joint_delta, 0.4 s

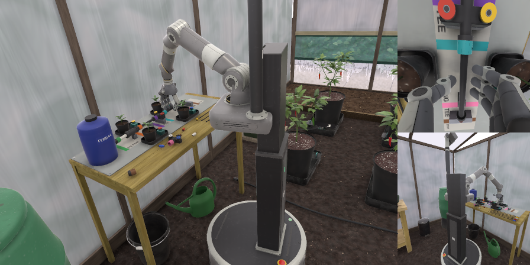R joints 13 54 -23 84 14 49 -45, 636 -315 60, 8 -6 -100, 97 -22 9, 32, tips 0 -29 176, 30 26 178, 0 26 178, -30 26 178. Torso joints 858. Base. Camera -312 1227 794, 39 -79 -47, -91 -39 -11

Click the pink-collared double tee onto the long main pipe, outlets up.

R490454486505467548498546t500473500i500526500m500525500r500526500
